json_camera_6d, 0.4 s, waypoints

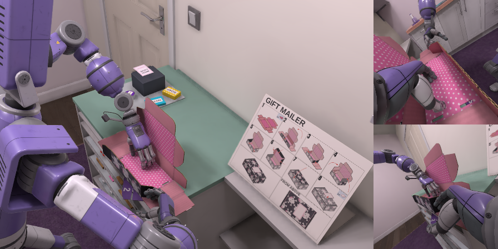R -140 257 1236, -78 6 62, 37 -75 54, 52, tips 15 13 125, 21 81 125, 4 78 125, -12 82 122. L -181 129 1414, -4 78 62, -62 -51 60, 64, tips 15 -10 124, 21 -91 126, 4 -87 124, -13 -92 121. Base. Camera 1817, 1 -77 -64
{"right": {"position": [-0.140, 0.257, 1.236], "rotation": [-0.503, -0.656, -0.562, 0.375, -0.752, 0.542], "gripper": 0.052, "thumb": [0.015, 0.013, 0.125], "index": [0.021, 0.081, 0.125], "middle": [0.004, 0.078, 0.125], "ring": [-0.012, 0.082, 0.122]}, "left": {"position": [-0.181, 0.129, 1.414], "rotation": [-0.786, 0.360, -0.502, -0.617, -0.507, 0.602], "gripper": 0.064, "thumb": [0.015, -0.010, 0.124], "index": [0.021, -0.091, 0.126], "middle": [0.004, -0.087, 0.124], "ring": [-0.013, -0.092, 0.121]}, "base": [0.000, 0.000, 0.000]}

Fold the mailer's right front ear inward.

{"right": {"position": [-0.138, 0.226, 1.266], "rotation": [-0.440, -0.792, -0.424, 0.544, -0.610, 0.576], "gripper": 0.054, "thumb": [0.015, 0.013, 0.125], "index": [0.021, 0.082, 0.125], "middle": [0.003, 0.083, 0.125], "ring": [-0.012, 0.082, 0.122]}, "left": {"position": [-0.185, 0.139, 1.424], "rotation": [-0.785, 0.351, -0.510, -0.618, -0.503, 0.604], "gripper": 0.073, "thumb": [0.015, -0.003, 0.125], "index": [0.021, -0.090, 0.126], "middle": [0.004, -0.091, 0.125], "ring": [-0.013, -0.092, 0.121]}, "base": [0.000, 0.000, 0.000]}
